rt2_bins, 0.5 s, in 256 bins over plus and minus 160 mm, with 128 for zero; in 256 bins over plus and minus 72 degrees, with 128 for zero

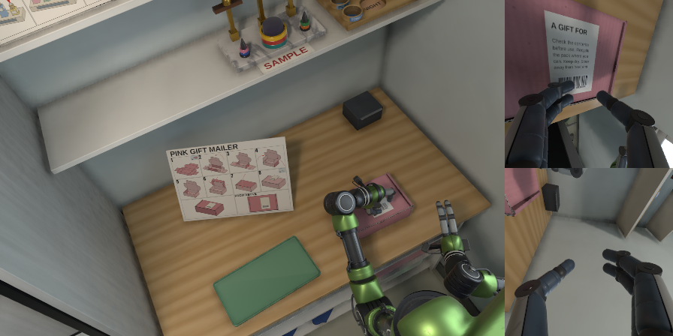R 382 -141 202, 90 -40 16, -5 27 96, 40, tips 0 -30 145, 12 28 147, -12 28 147. L 517 -37 118, 0 -51 -86, -3 -86 51, 33, tips 0 20 146, 12 -30 149, -12 -31 149. Base. Camera 14 487 1411, 55 -13 -83, -42 -90 -14

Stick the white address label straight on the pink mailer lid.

0 128 128 128 128 128 128 173 128 128 128 128 128 128 128 128 128 126 190 173 131 118 131 173 128 129 128 128 130 127 128 131 127 128 128 128
